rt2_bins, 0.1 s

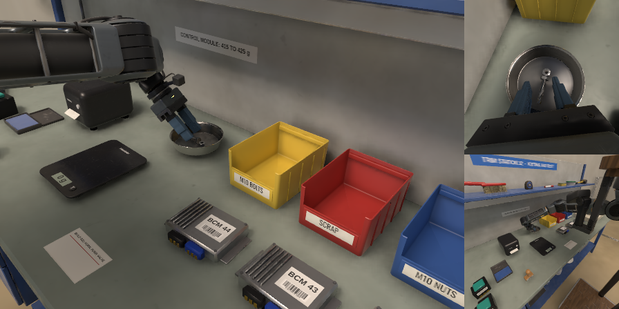R 958 149 43, 25 -60 -76, -92 -40 1, 42. Camera 363 -560 542, 62 58 -53, 68 -73 0

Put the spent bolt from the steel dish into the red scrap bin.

0 128 128 126 128 128 128 141
